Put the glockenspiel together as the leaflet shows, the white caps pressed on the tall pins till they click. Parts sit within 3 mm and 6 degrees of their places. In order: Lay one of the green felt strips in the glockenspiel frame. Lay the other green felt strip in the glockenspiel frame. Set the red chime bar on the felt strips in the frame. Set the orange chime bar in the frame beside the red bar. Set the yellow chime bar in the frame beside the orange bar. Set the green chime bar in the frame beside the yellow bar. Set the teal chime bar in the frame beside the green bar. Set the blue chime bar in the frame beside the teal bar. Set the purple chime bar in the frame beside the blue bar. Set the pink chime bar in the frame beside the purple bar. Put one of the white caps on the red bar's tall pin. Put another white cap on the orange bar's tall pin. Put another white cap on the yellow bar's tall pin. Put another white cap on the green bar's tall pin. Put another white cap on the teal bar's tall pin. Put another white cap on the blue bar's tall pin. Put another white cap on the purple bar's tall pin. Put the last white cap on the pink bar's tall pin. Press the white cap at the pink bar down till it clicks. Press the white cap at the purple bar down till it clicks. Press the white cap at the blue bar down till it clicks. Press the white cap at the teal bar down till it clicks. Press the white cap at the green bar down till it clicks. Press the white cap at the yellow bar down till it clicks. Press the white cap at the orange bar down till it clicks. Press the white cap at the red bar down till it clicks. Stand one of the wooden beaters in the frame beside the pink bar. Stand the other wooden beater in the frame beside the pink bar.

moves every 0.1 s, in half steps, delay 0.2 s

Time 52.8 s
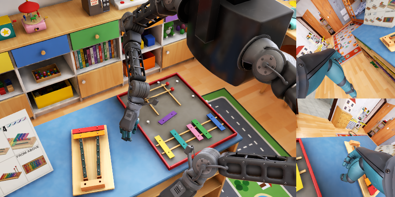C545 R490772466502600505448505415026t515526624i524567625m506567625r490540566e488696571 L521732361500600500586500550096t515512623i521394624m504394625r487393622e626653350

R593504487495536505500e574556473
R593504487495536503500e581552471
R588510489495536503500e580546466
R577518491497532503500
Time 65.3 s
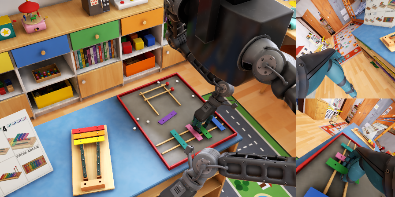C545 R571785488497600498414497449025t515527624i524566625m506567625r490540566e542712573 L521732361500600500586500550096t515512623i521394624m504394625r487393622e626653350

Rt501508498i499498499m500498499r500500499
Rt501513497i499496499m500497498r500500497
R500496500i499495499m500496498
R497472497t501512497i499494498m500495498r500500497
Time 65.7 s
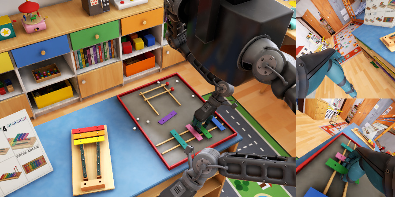C545 R571785488497600498414497449023t515527624i524565625m506565625r490540565e542712573 L521732361500600500586500550096t515512623i521394624m504394625r487393622e626653350

R488446497502498501500i499493498r500500497
R455446490502488499500e460492518
R418462481502478499500r500500497e427490517
R391480474502472499500e409488514
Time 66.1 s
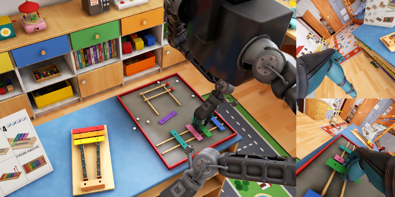C545 R569778488498600499415497448022t515528624i524565625m507565625r490540561e539711575 L521732361500600500586500550096t515512623i521394624m504394625r487393622e626653350

R387490473505470497500r500501497e407482511
R387494473505470495500e406478509
R387494473503470497500e407474505
R385494472503470497500r500501498e408470501
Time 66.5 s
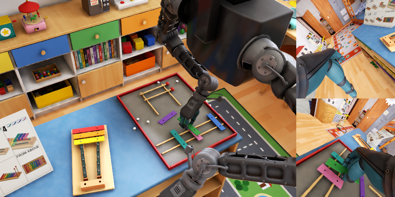C545 R551774483499600501425500434022t515528624i524565625m507565625r490541559e524709577 L521732361500600500586500550096t515512623i521394624m504394625r487393622e626653350

R387494473503470497500e411466498
R385494472503470497500e414462495
R387496473504470495500e418460489
R387496473505470495500e423458487
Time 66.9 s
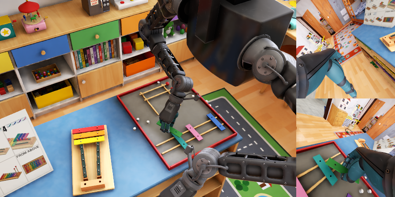C545 R525773477501600504443504418022t515528624i524565625m507565625r490542556e501701577 L521732361500600500586500550096t515512623i521394624m504394625r487393622e626653350

R387496473505470497500e428458482
R387496473503470497500e431456479
R387496475504470495500
R387494473504470495500
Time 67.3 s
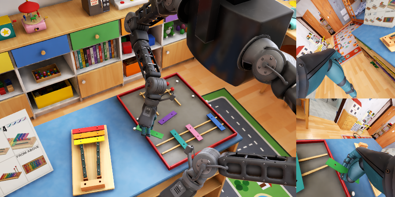C545 R504773472502600507460508409022t515528624i524565625m507565625r490542556e489694575 L521732361500600500586500550096t515512623i521394624m504394625r487393622e626653350

R387494473505470497500
R387494473505470497500
R387494473504470495500
R387494473504470495500
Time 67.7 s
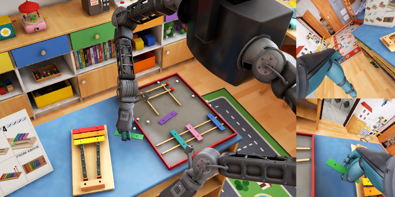C545 R481772467503599511481511402022t515528624i524565625m507565625r490542556e476686568 L521732361500600500586500550096t515512623i521394624m504394625r487393622e626653350

R389494473503470497500
R392496472505470497500
R397500473505472497500
R423514478503478497500
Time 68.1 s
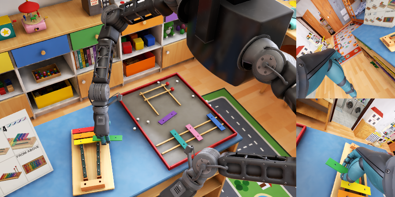C545 R457771461503599514503514401022t515528624i524565625m507565625r490542556e467679557 L521732361500600500586500550096t515512623i521394624m504394625r487393622e626653350

R455528490501486498500
R484528498
hold
R498502499
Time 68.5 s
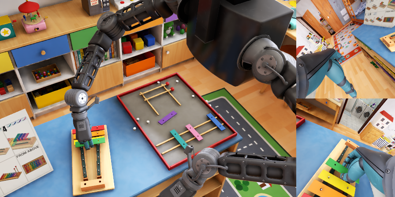C545 R441774457503599517519516403022t515528624i524565625m507565625r490542556e465681544 L521732361500600500586500550096t515512623i521394624m504394625r487393622e626653350

hold
hold
R500502500
R498506499502502501500
